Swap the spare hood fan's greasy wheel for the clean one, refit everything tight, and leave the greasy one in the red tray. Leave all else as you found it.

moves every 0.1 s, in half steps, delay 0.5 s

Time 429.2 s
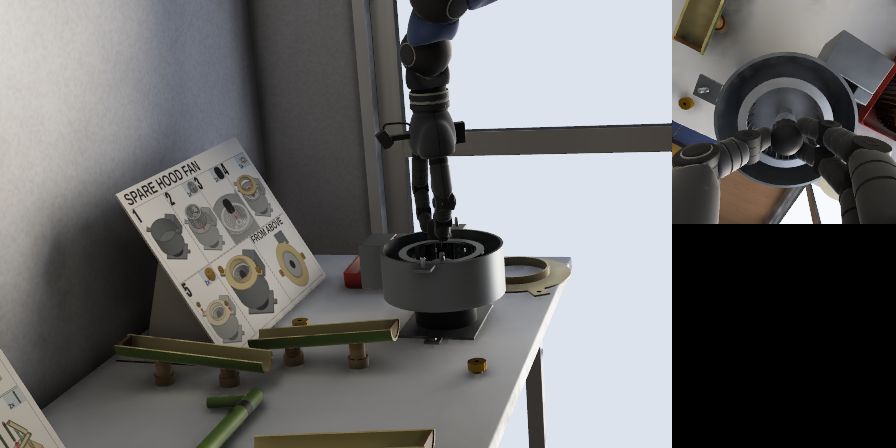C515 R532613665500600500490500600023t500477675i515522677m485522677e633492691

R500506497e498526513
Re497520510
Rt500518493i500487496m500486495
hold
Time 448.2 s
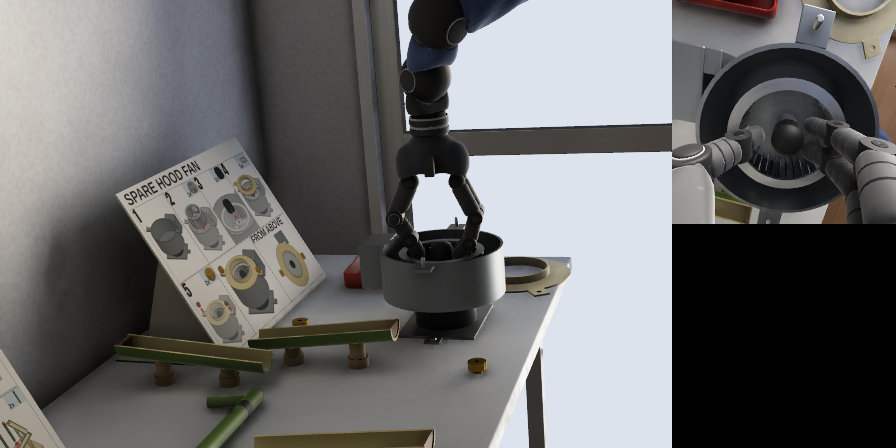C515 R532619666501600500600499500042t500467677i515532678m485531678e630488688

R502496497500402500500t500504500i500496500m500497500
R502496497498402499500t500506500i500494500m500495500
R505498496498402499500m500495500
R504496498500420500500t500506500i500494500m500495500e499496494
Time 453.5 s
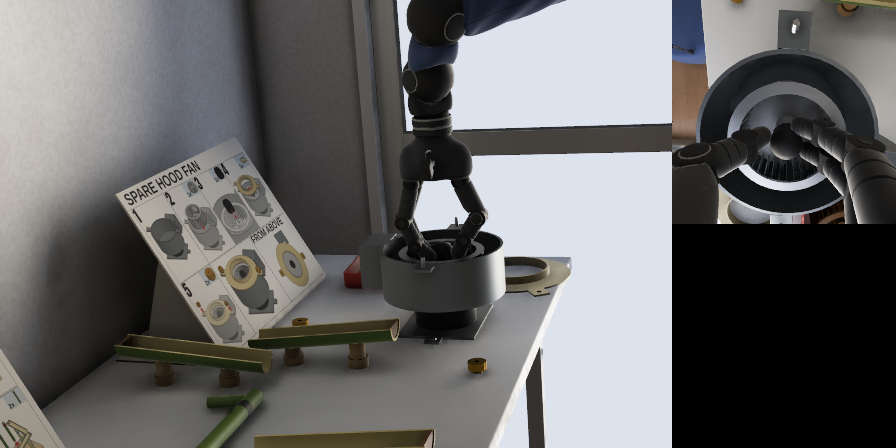C515 R533617665501600500406501534030t500473676i515521678m485530678e634504698

R534450541547426506500t500477500i500525500m500526500e585494509
R539466549548424497500t500483500i500517500m500515500e584508516
R542478552550424491500e581524521
R539492552549426486500e577532523
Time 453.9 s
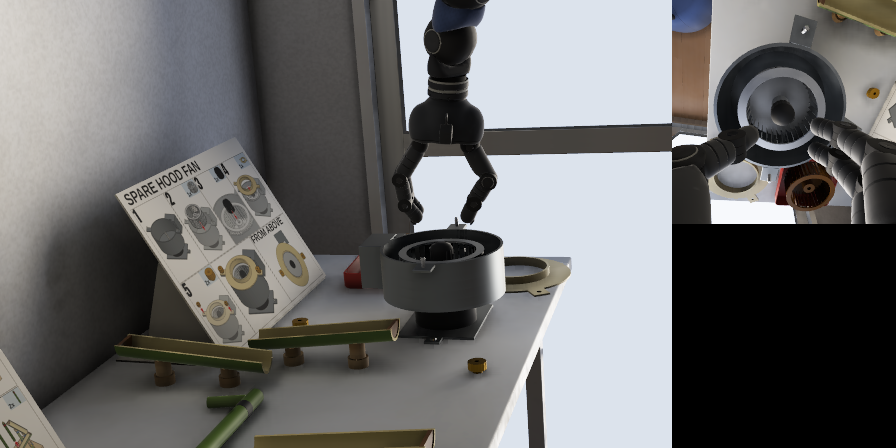C515 R535601668484597517402483504072t500452677i515546678m485547678e648493696

R537504548545432481500e565538522
R535512547543432477500e565544522
R534518546541434473500
R533522543539436469500
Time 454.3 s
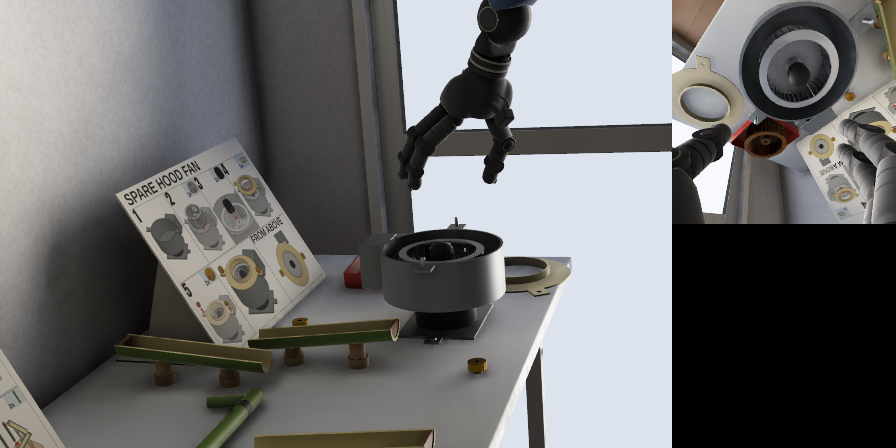C515 R542591678466587534417489446127t500425677i515574678m485575679e666494698

R529528538536436467500
R526530536533438464500e546546518
R526532536529438462500e540540513
R525536535525436461500e535538510
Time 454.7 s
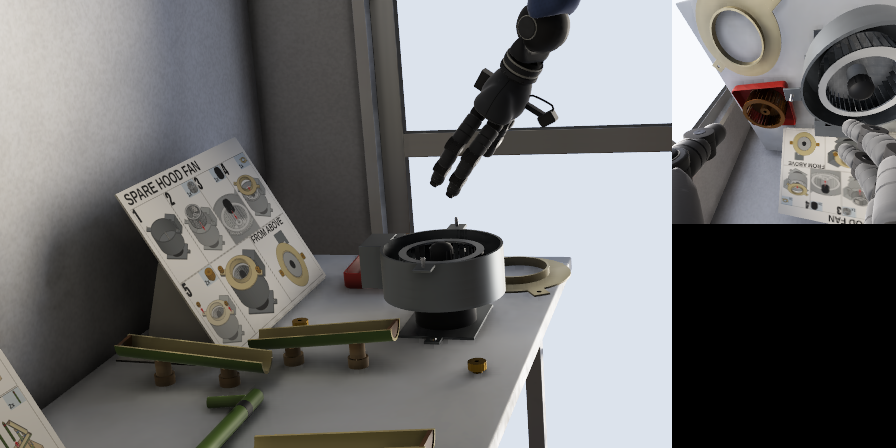C515 R550593690458580542457522413130t500423677i515575678m485575678e680502703

R523540533522436459500e526536511
R521544532517434458500e517530510
R519546528513434458500e509522509
R519548528508432457500e498516506
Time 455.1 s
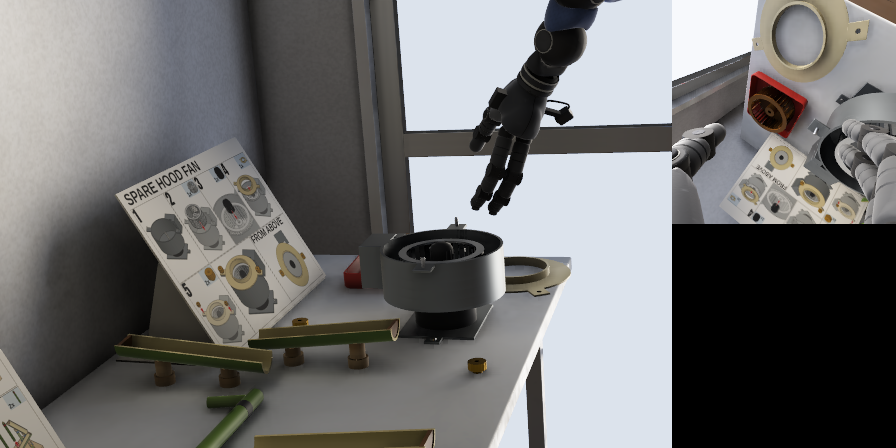C515 R556600699458580542509550414130t500423677i515575678m485575678e689511706

R518550527501432457500e484510506
R516556529496432458500e468502504
R516564529487432456500e448496505
R515566528480434459500e429500506
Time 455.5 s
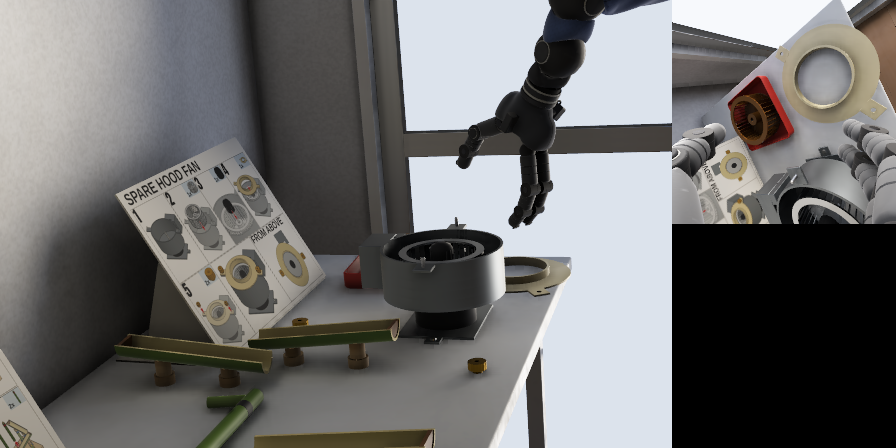C515 R561609707465587535562550439130t500423677i515575678m485575678e692516707

R511562523477446464500e428520512
R508550516480460473500e431524510
R505526506488480486500
R501502498
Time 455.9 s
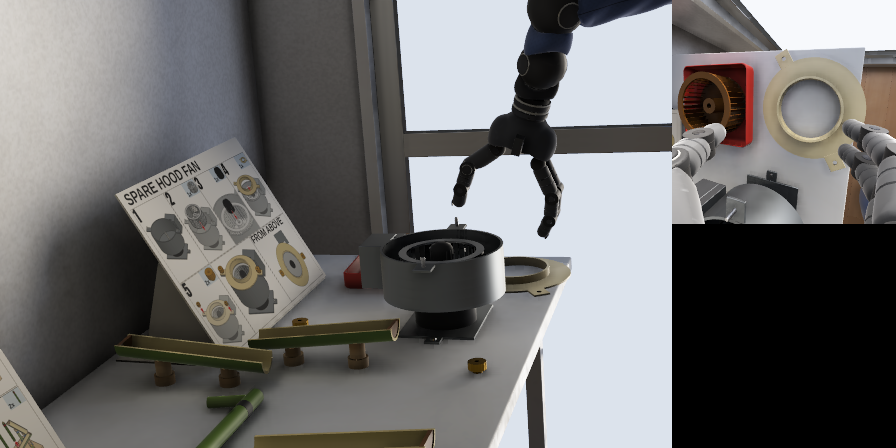C515 R565622713480596520595524481130t500423677i515575678m485575678e684515708

hold
hold
hold
hold
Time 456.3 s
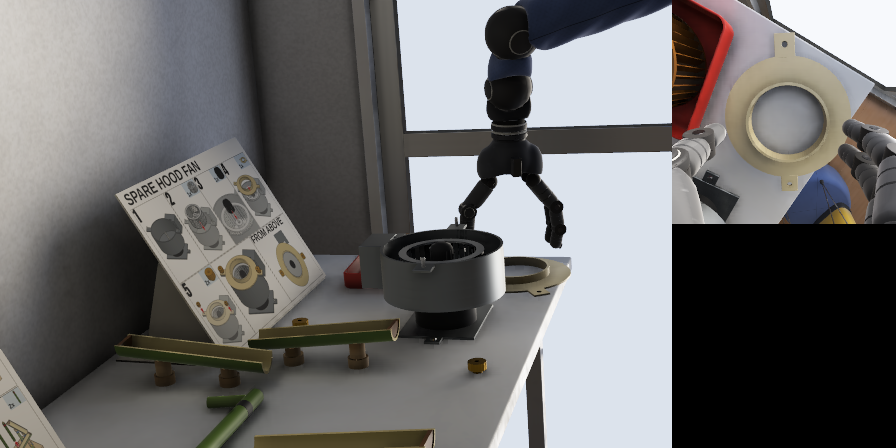C515 R567635717500600500599500515130t500423677i515575678m485575678e672518709

R500498500
hold
hold
R500506497t500502500i500499500m500499500
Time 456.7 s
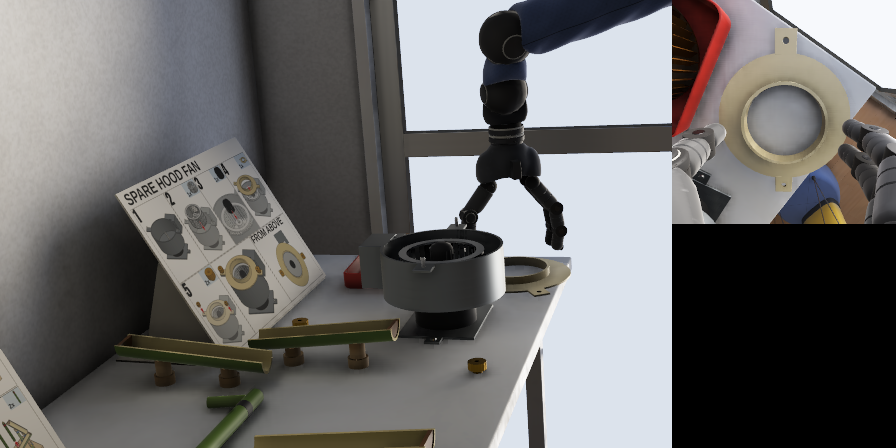C515 R567635717500600500599500516130t500423677i515575678m485575678e671518710

R501518498t500504500i500498500e496528509
R501526498501500498500t500508501i500495501m500495501e497544515
R503526500t500502500i500498500m500499500
R502520497t500506501i500495501m500495501
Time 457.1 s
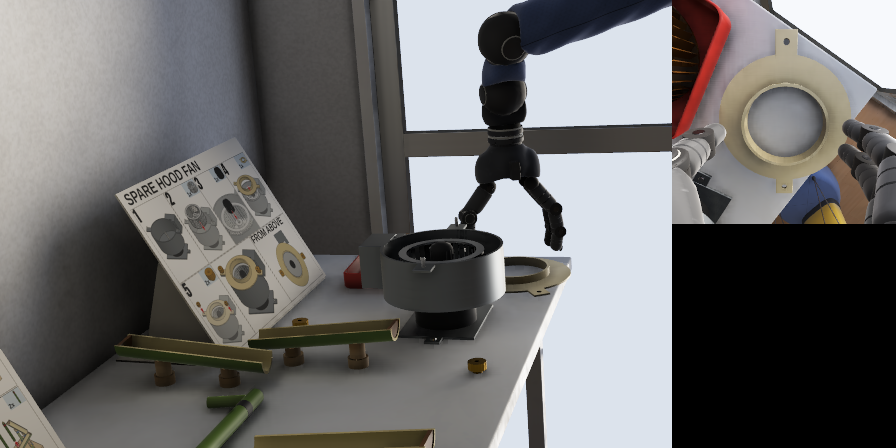C515 R567636717500600500599500516130t500423677i515575678m485575678e671518710

R501512496t500500499i500498499m500498499
R501508496t500507499i500497499m500491499
R501506498t500501499i500497499m500497499
R501502498t500499500i500495500m500496500
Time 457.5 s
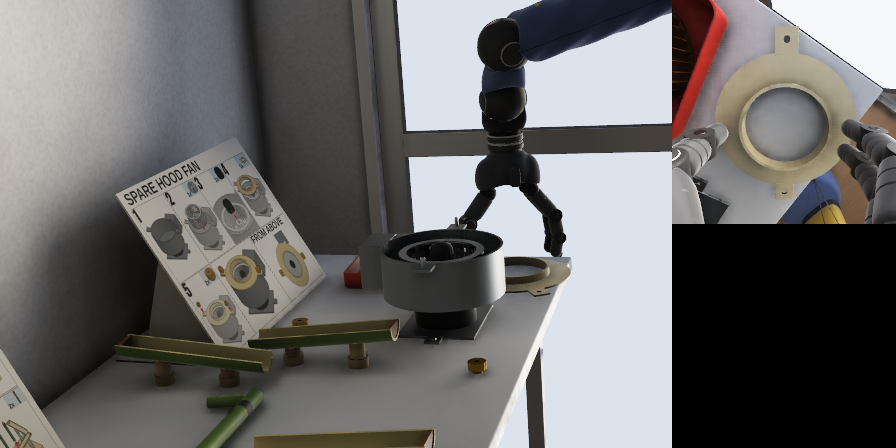C515 R567640717501600500599499516122t500428677i515572679m485573679e671524712

R501500498t500501501i500497501m500496501
R500500497t500513501i500490501m500488501
R500500497t500524501i500483501m500481501
R500498497t500527500i500480501m500479501
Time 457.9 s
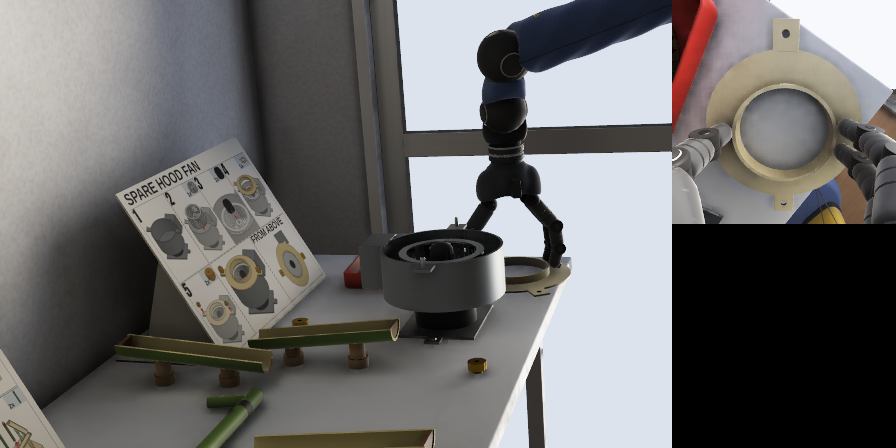C515 R567644717501600500599499516114t500431677i515569678m485568678e670525712

R501494498t500528499i500478500m500476500
R501488498t500527499
R500478497t500526499i500480500m500478500
R501468496t500524500i500481500m500479500
R501462496t500522500i500483500m500481500
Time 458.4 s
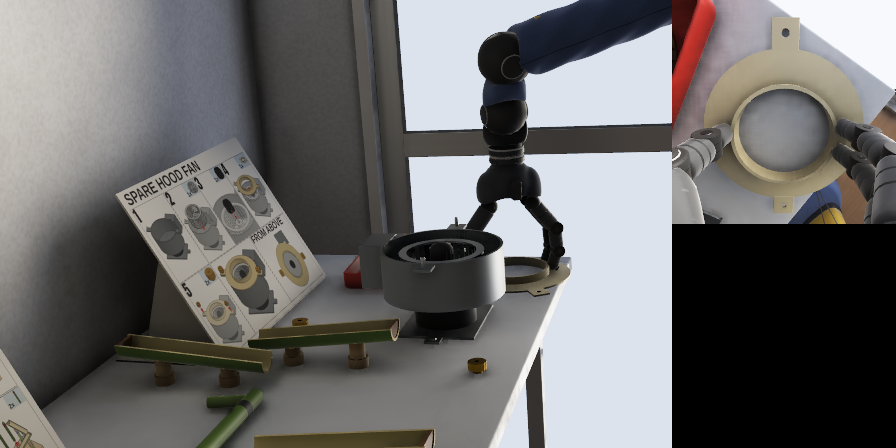C515 R567644717500600500599500516111t500432677i515565678m485566678e671525712

R500472497t500520500i500484500m500482500
Rt500519500i500486500m500483500
R501496498t500518500i500487500m500485500
Rt500517501i500488501m500486501
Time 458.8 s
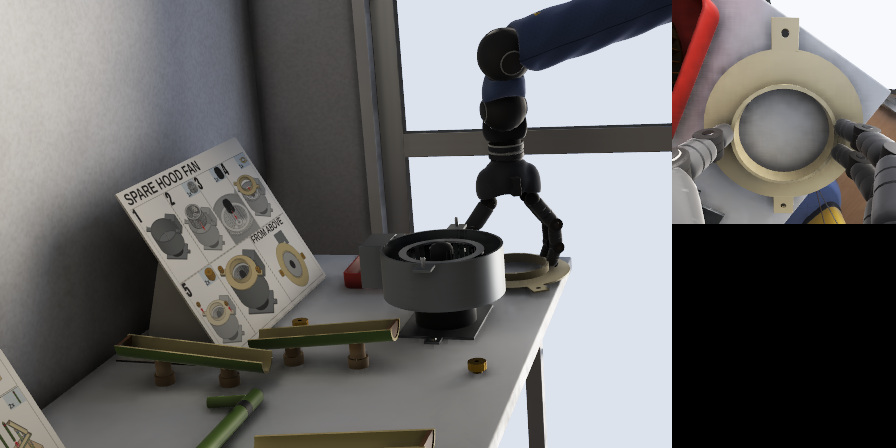C515 R567641717500600500599499516110t500432677i515565678m485566678e671524712

Rt500516501i500489501m500487501
Rt500515501i500490501m500488501
R502494497t500514501
Rt500515500i500489500
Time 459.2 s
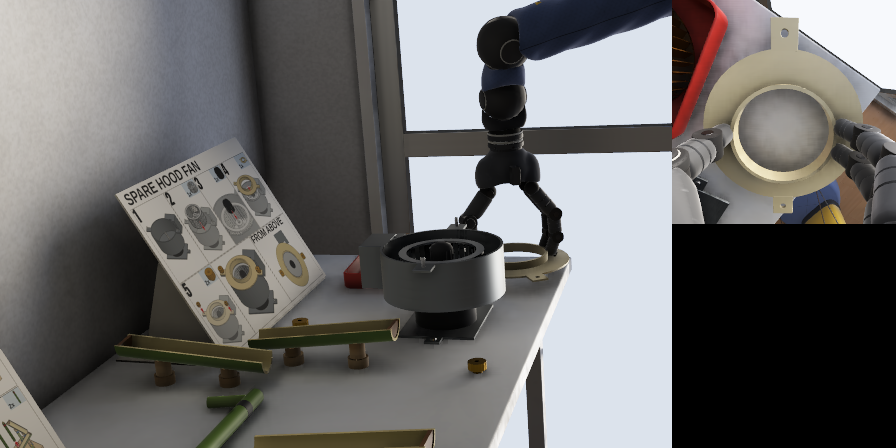C515 R567638717501600500599499516111t500431677i515564678m485565678e672523711

R501494496
Rt500516500m500486500
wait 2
R500468497500502500500t500515501m500488500e502488497
R499438494500506500500e506474492
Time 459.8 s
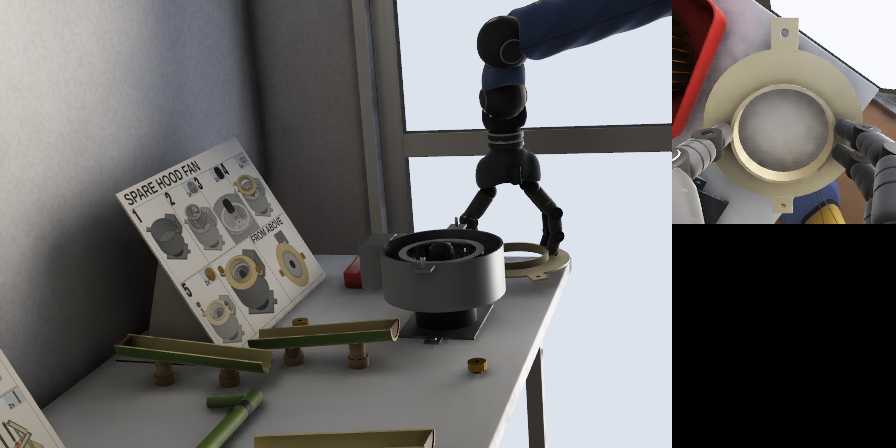C515 R567637717501600500599499516111t500431677i515565678m485566678e672523711

R495406489500512500500t500514501i500491501m500489501e505466489
R492390484500516500500t500513501e500460486
R481382472500520500500m500490501
R471390455500522500500e473448479
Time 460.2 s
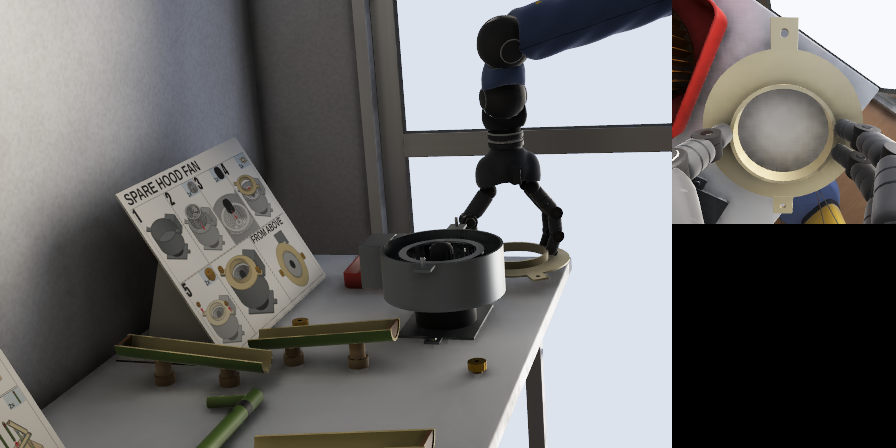C515 R567637717501600500599499515111t500431676i515564678m485565678e672522711

R457406436501524498500t500515501i500490500m500488500e457426467
R448428421501524498500e445430466
R440452408500524500500i500489500m500487501e438454473
R437474402497524500500m500488501e433474480
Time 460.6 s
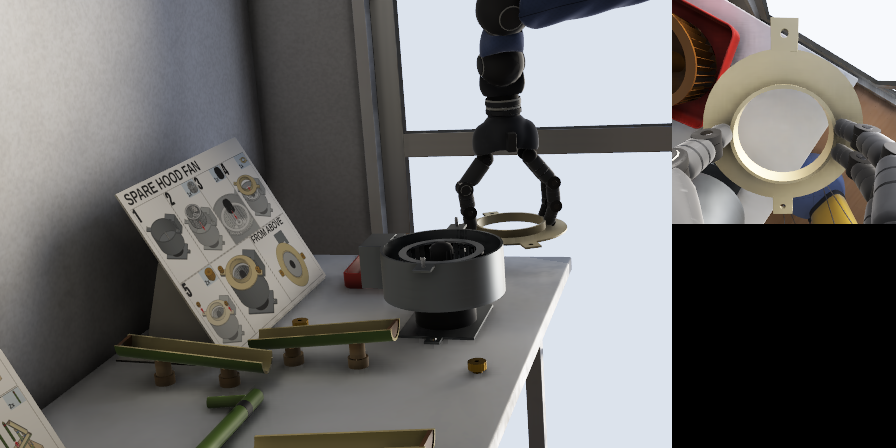C515 R566617715500600500600500506111t500431676i515565678m485566678e673513708

R436492400497524500500t500514501i500491501
R436506400500522500500m500489501
R437524402500520500500t500513501e420502488
R441534407499518502500t500514501e425508488
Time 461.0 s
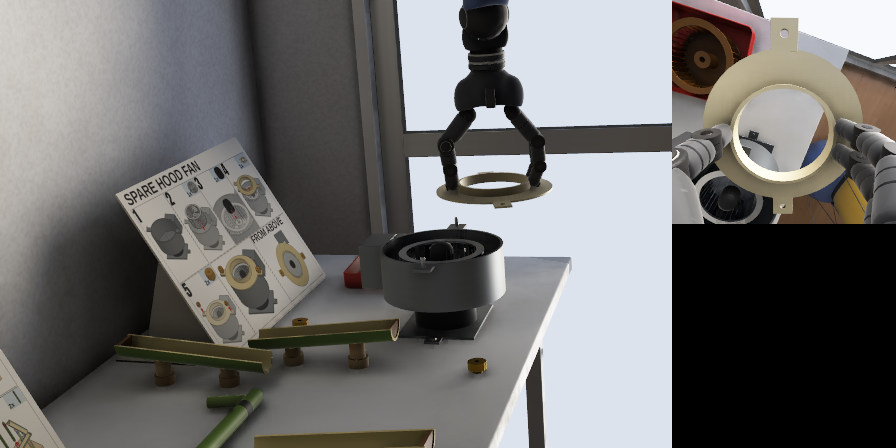C515 R556599701500600501599500488111t500431676i515565678m485565678e662499701

R455536429499512502500t500515501i500490500m500488500e443514494
R470534449499506502500i500489500e460516498
R485518472t500516501m500487500
Rt500515501m500488501
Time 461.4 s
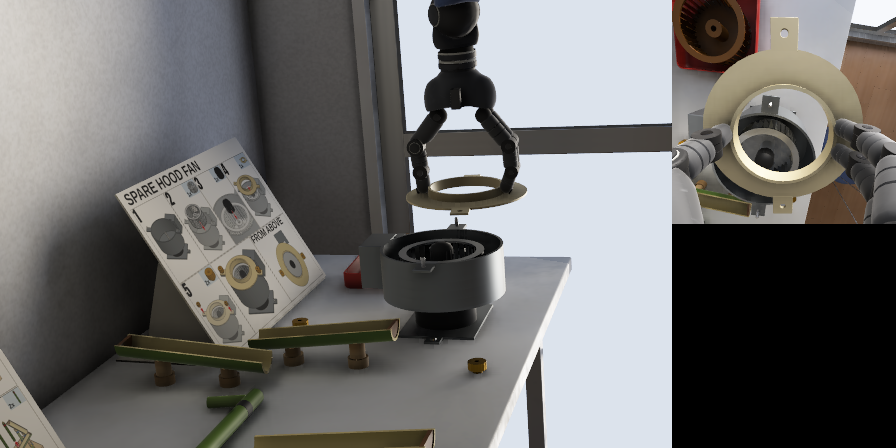C515 R542599680501600501596500471111t500431676i515565678m485566678e645496697

R501496498i500491501
R501498498499502502500t500514501m500489501
Rt500513501
Rt500514501
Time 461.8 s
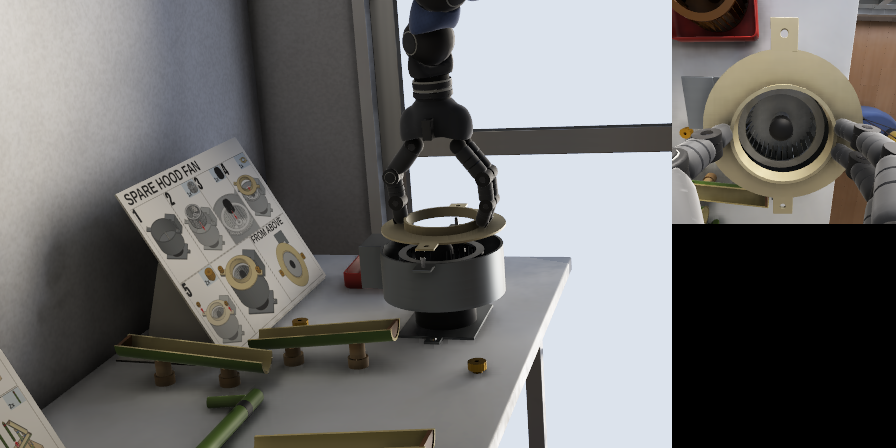C515 R533608666501600501593500463111t500431676i515564678m485565678e635497695

Rt500515501i500490500m500487501
R501500498
R501506498i500489500
R501512498
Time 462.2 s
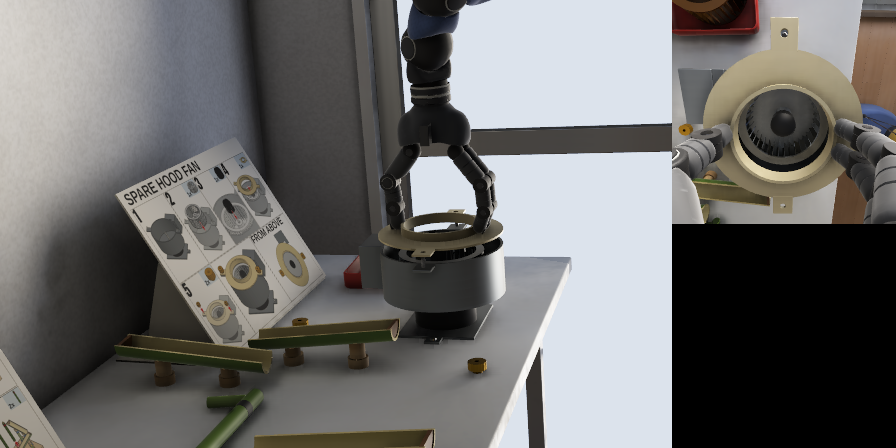C515 R533608666500600500593500462111t500431676i515565678m485566678e635498695

R501514498500498500500
R501512498
R501510496t500514501i500491501m500488501
R501508496
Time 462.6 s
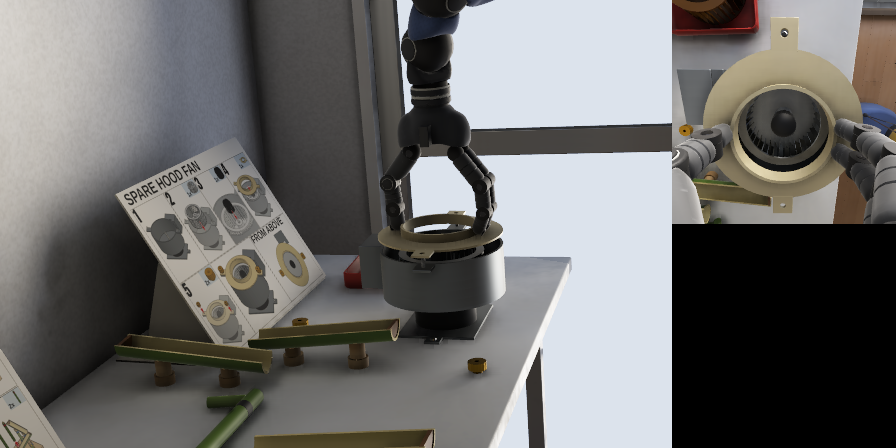C515 R533609666500600500593500462111t500431677i515564678m485565678e635498696

R501506496
hold
hold
Rt500511501i500493500m500491500
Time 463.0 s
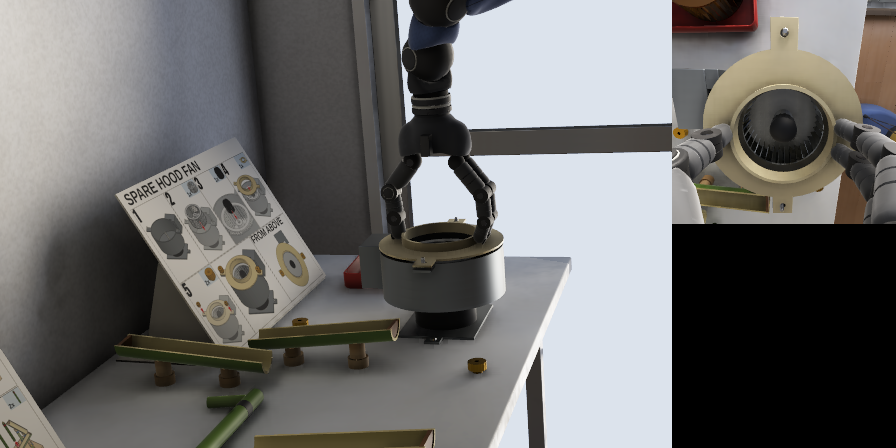C515 R533612666500600500593500463111t500431677i515564678m485565678e635500696

R501500498t500504500i500498500m500497500
Rt500499500i500501500m500501500
R502498497t500498500i500502500m500502500
R502496497t500497500i500503500m500503500
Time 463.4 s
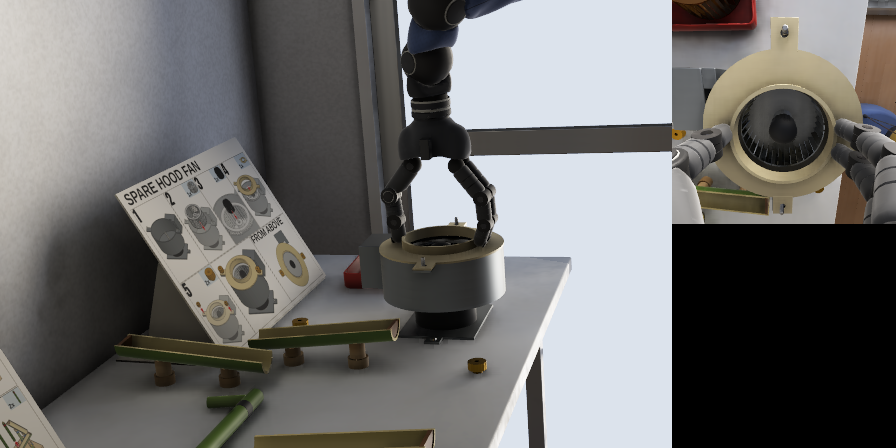C515 R533613666501600500593499463113t500430676i515565678m485566678e634500696

R500492497t500496500i500504500m500504500
R500472497t500493500i500509500m500507500
R502452494502498504500t500495500i500507500
R506442482508492516500t500498500e543480501
R508444469514484529500e566484507
R511456446517476534500e568492511
R513472430520472534500t500508500i500496500m500495500e552496510
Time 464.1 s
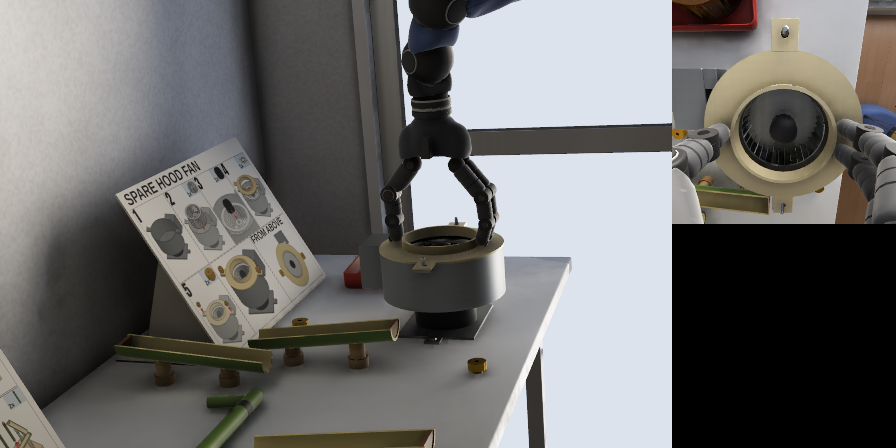C515 R533611666500600500593500463122t500426676i515570678m485571678e635500696

R512490418522466531500t500515500i500488500m500488500e531498505
R509504411525460527500i500488500m500487500e510496500
R512520410526456519500t500508500i500488500m500487500
R512530413526454509500t500503500i500488500m500487500
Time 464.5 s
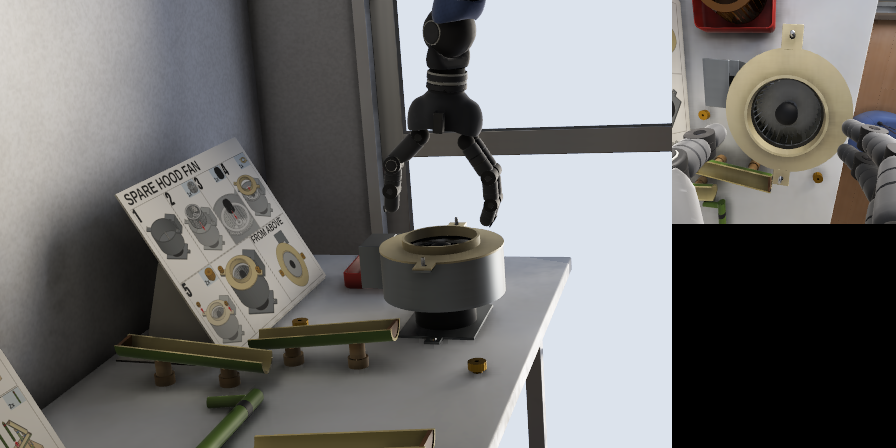C515 R534600660482598508595520474128t500424676i515574678m485574678e647495697

R509540418523454499500t500502500i500488500m500487500
R507548424520454489500t500505500i500488500m500488500e433496480
R506556433514456480500t500508500i500488500m500488500e430502477
R505562437510456473500t500509500i500488500m500488500e426510480
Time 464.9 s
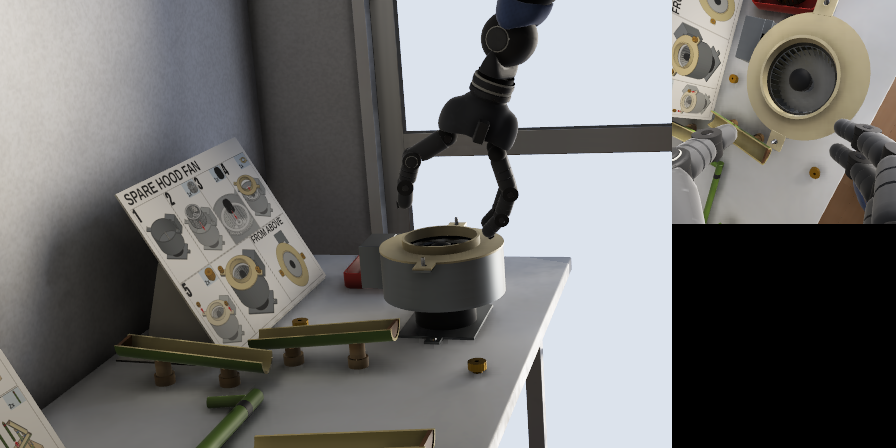C515 R536601642460590517592540507102t500438676i515563678m485561678e647492695

R504564446503458465500t500509500i500488500m500488500e427522485
R502564455496462460500t500511500i500488500m500488500e431530490
R501564464492468460500t500512500i500488500m500489500e434536493
R499562470488474462500t500512500i500495500m500495500e435540491
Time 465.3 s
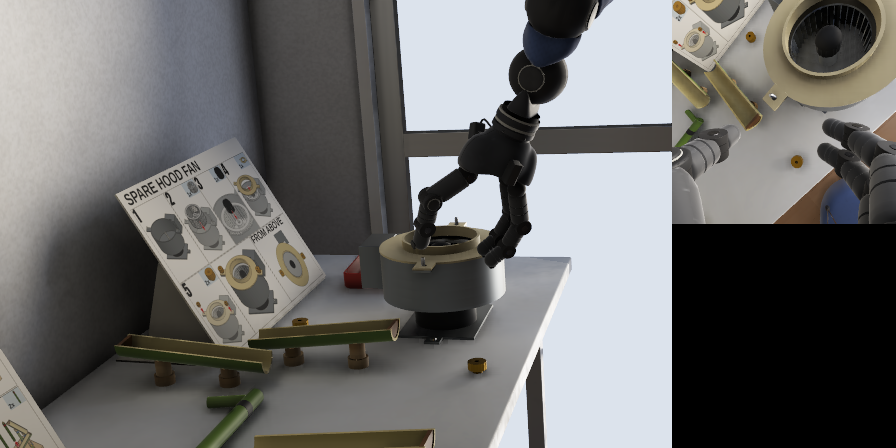C515 R537612627460590517585530543083t500442677i515549678m485547678e632490690

R499550477489480467500t500512500i500495500m500495500
R500536483490486476500t500512500i500496500
R501520488495494487500t500504499i500494499m500495499
Rt500502500i500498500m500499500
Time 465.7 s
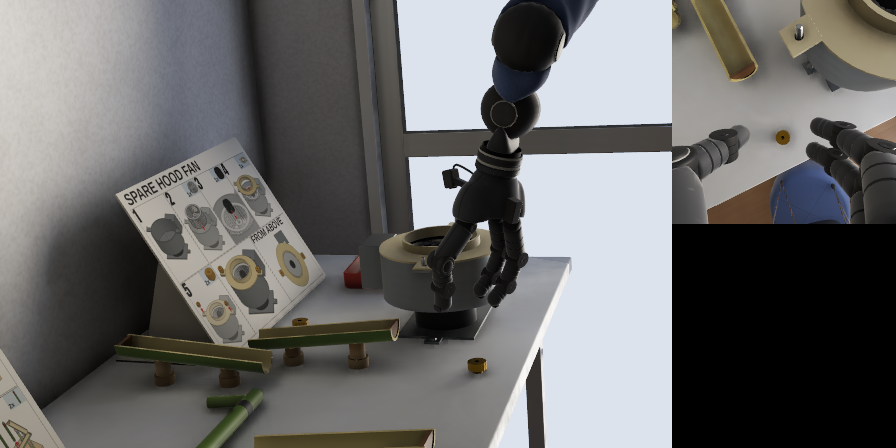C515 R538626617482598508575508566057t500454677i515535678m485533678e615495685

Rt500505499i500497499m500497499
R501496498t500513497i500492498m500492498
Rt500501500i500499500m500499500
Rt500498501i500502501m500503501
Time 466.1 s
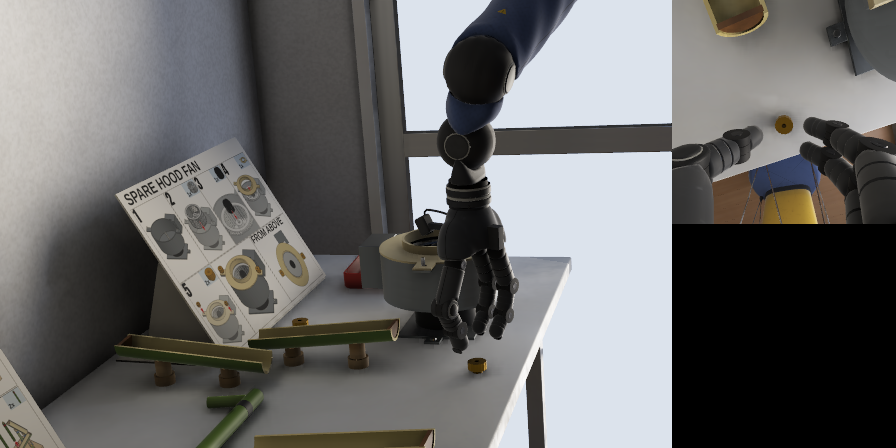C515 R538635613500600500568500574039t500467676i515529678m485528678e606500683

Rt500495502
R500500500
Ri500502500
Ri500501500
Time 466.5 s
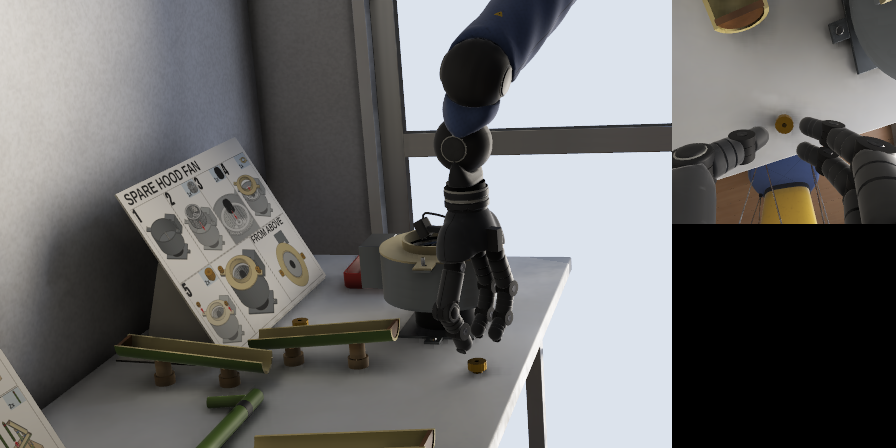C515 R538635613500600500568500573026t500475675i515523677m485523676e605500683

hold
hold
R501508496500502500500t500502500i500499500m500499500
R499520494500504500500t500508498i500494499m500494499
